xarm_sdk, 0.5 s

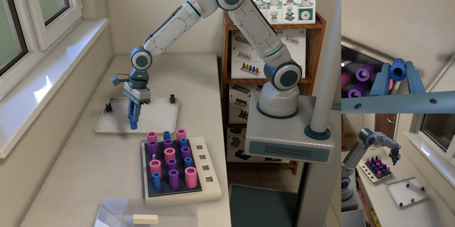R 575 267 180, 17 20 -97, 75 -66 0, 24. Base. Camera 152 1232 841, 24 -81 -53, -97 -25 -5
arm.set_servo_cartesian([575.2, 266.7, 179.7, -180.0, -15.1, 48.7])
arm.set_gripper_position(186)
base.move(0.0, 0.0, 0.0)

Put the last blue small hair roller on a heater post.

arm.set_servo_cartesian([485.7, 349.7, 170.8, -179.8, -14.9, 62.7])
arm.set_gripper_position(139)
